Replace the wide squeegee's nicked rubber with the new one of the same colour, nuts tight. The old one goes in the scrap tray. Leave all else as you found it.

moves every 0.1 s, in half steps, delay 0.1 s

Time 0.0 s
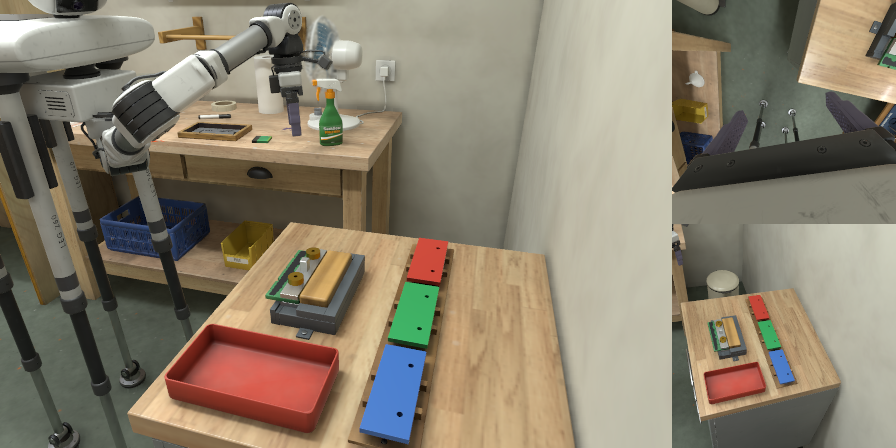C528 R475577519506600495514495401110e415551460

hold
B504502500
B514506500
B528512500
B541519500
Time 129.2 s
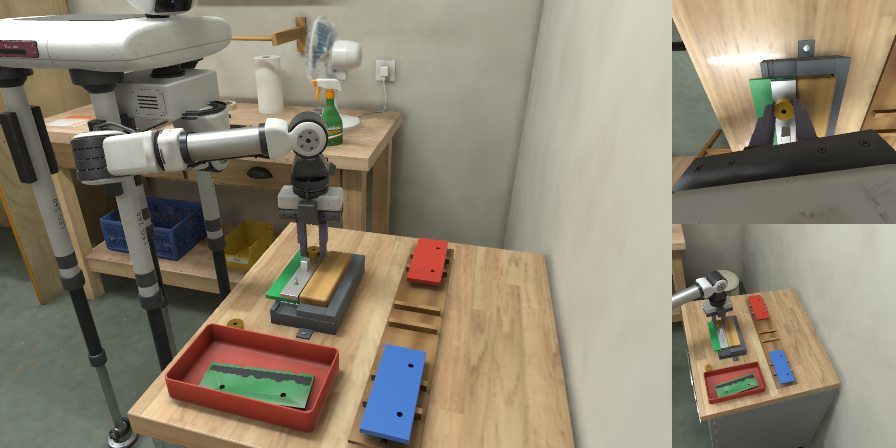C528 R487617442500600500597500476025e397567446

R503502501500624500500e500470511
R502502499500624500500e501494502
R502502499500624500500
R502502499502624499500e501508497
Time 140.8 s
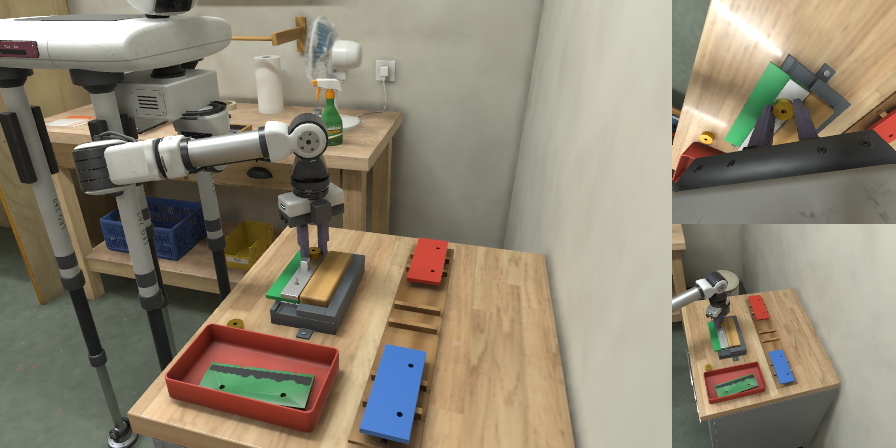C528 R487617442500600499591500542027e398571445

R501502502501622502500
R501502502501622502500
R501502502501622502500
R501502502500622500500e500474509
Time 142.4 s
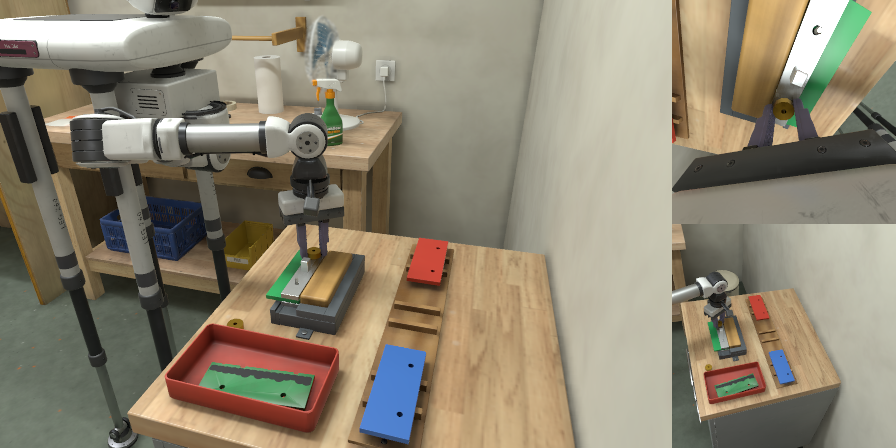C528 R487617442500600501402500481027e397561448

R501502497500622500500e499506498
R501502497500622500500e501498502
R501502497501622502500e500500500
R501502497501622502500e501494502
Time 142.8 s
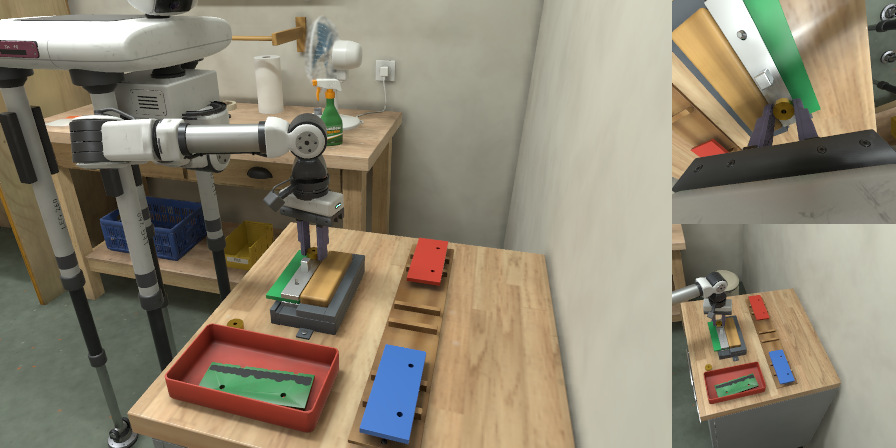C528 R487617442501600500420500560027e397562448

R499502498501616502500
R499502498500576500500
R499502498501532502500
hold
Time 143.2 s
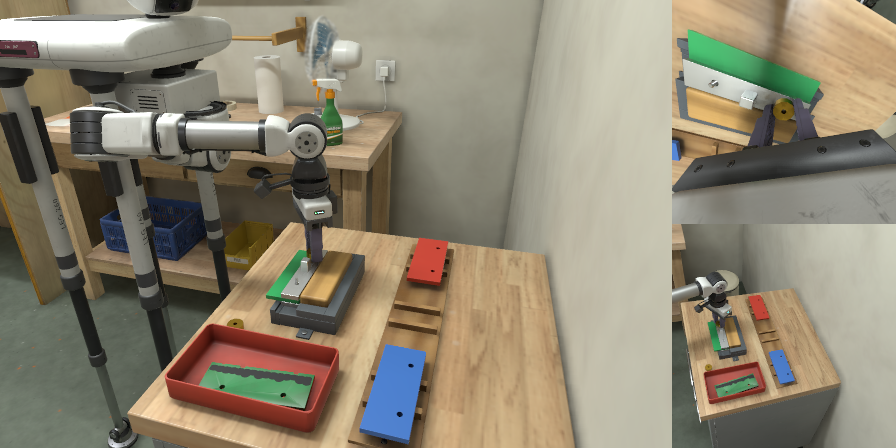C528 R487617442501600500473500596027e397559449

hold
R500502500500498500510
R500502500500488500507
R500502500500450500500
R500502500500408500500e501534487
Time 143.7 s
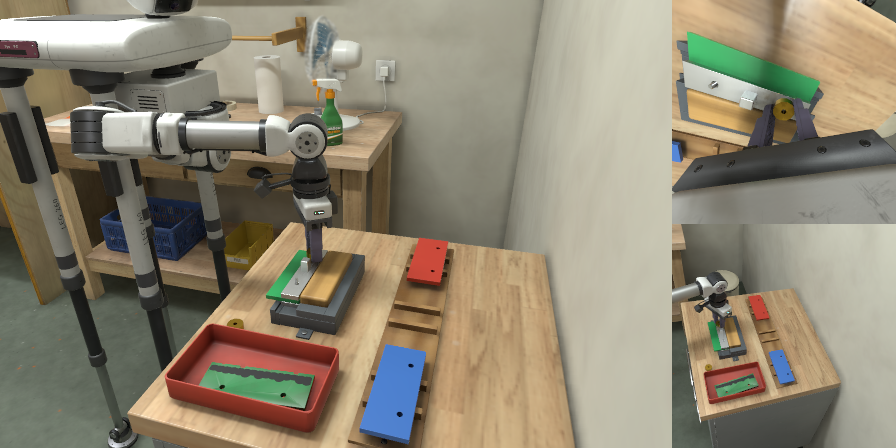C528 R487617442501600500471500596027e397558449

R499500498500382500500
R500500500499376498500
R500498500499378498500
R500500500499378498500
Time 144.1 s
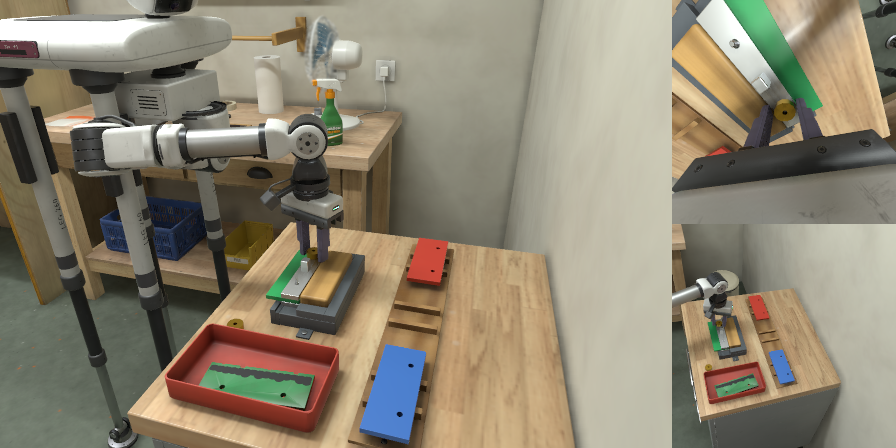C528 R487617442500600501415500553034e397565447

R500500500500378500500
R500500500500378500500
R500500500497378499500
R500500500499378498500e501510497
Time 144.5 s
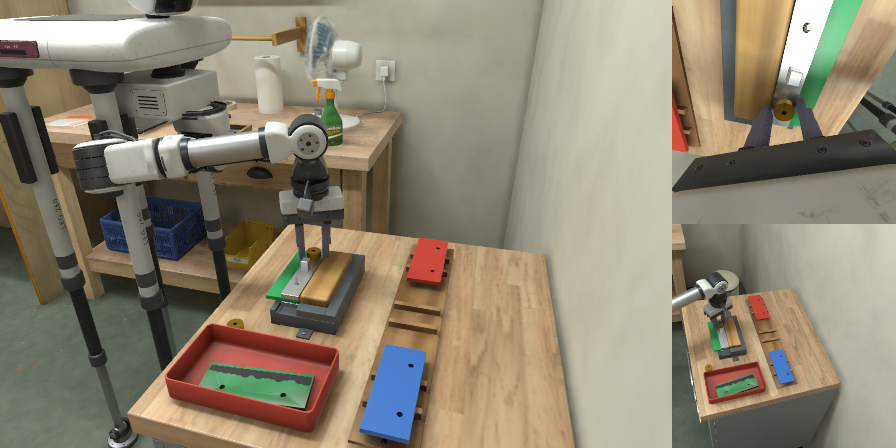C528 R487617442500600501404500472034e398572445

R500500500499378498500e500500500
R500498500500378500500
R500500500500378500500e500498500
R500500500500378500500e503494501
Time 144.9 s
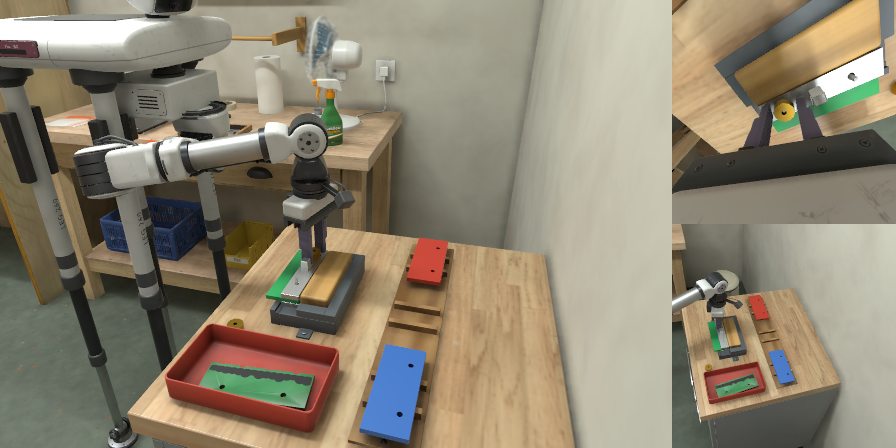C528 R487617442500600500457500410034e398574444

R500500500499380498500
R500500500499378498500e500502500
R500500500499378498500e501494502
R500498500500378500500
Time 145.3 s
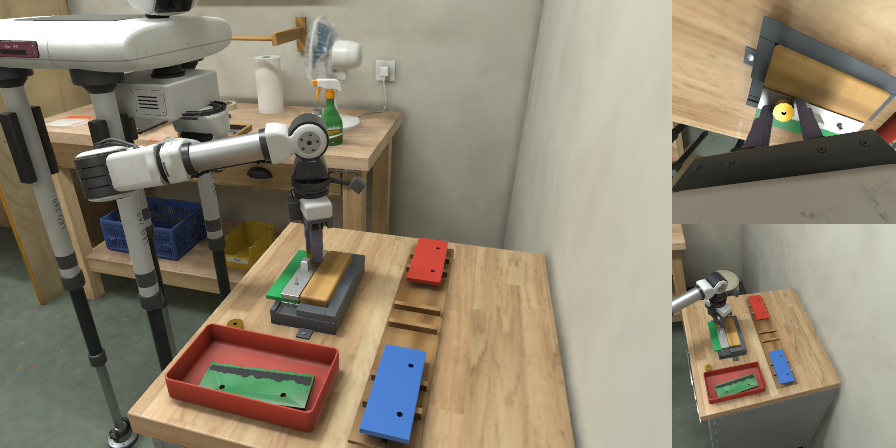C528 R487617442500600500538500408034e398574444

R500500500500378500500e502502499
R500502500500378500500e501492502
R500500500499378498500
R500500500499378498500
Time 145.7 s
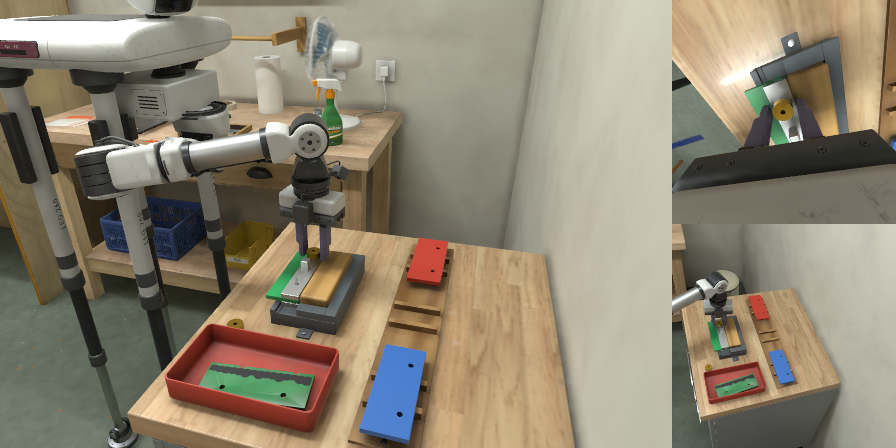C528 R487617442499600500594500467034e398573445

R500500500500378500500e498496501
R500500500500378500500
R500498500500380500500e502502499
R500500500499386498483
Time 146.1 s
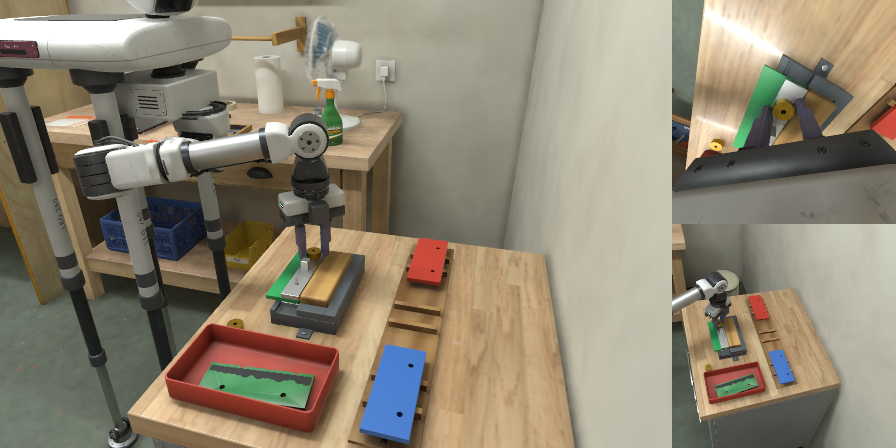C528 R487617442500600500587500549034e398574444

R500500500498428501500
R500500500500480500500
R500500500500544500500
R500500500500588500500
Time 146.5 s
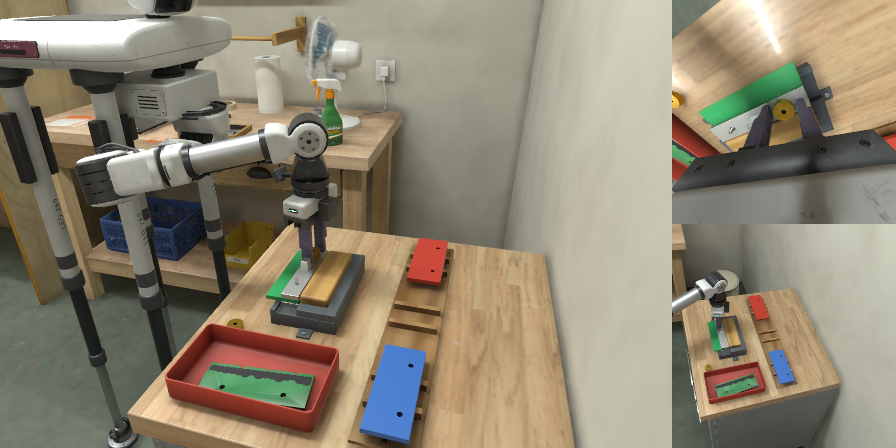C528 R487617442500600500552500585033e399576444

R500500500500612500500
R500500500501618502500
R500500500501620502500
R500500500500620500500
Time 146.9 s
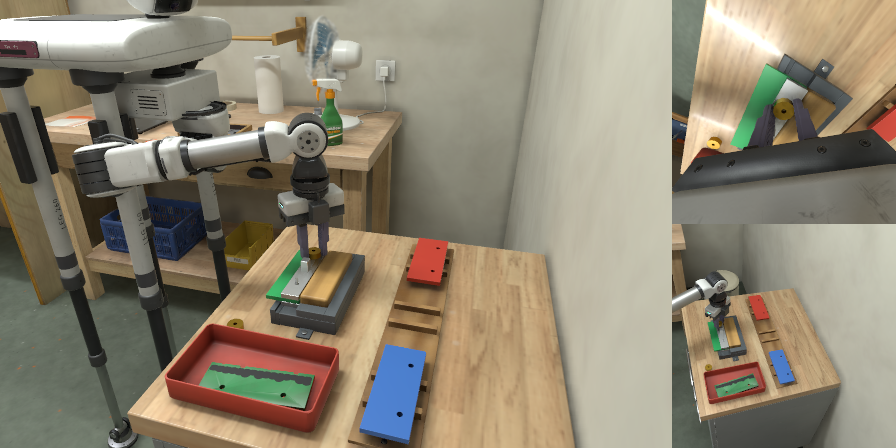C528 R487617442500600500594500533027e398572445

R501500502500618500500
R501500502500618500500
R501500502501618502500
R503500501501618502500
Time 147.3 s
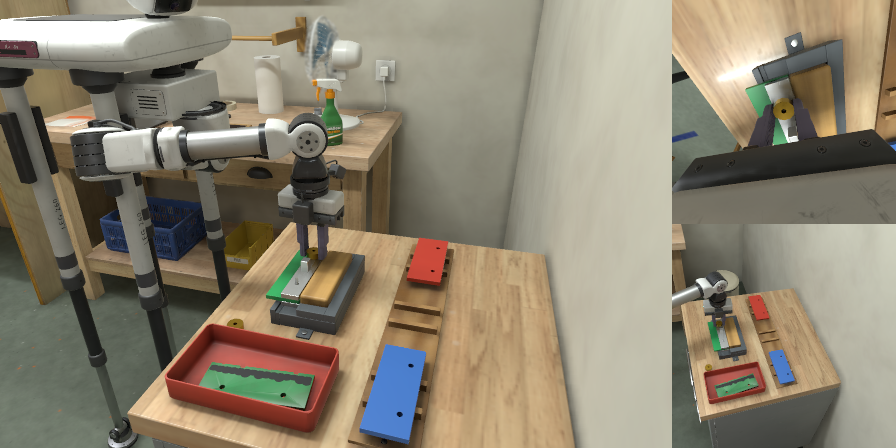C528 R487617442500600500588500453027e397565447

R503500501501618502500e502488504
R503500501500618500500
R503502501500618500500e500512496
R503500501500618500500e501506497
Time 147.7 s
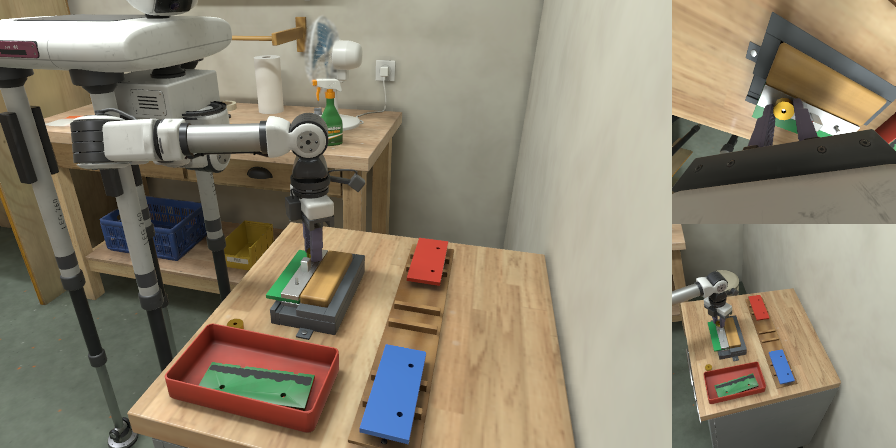C528 R486617442499600500526500404027e397561448

R503500501500620500500e500500500
R502500499500620500500e500500500
R502500499500618500500
R504500498500618500500e500510496
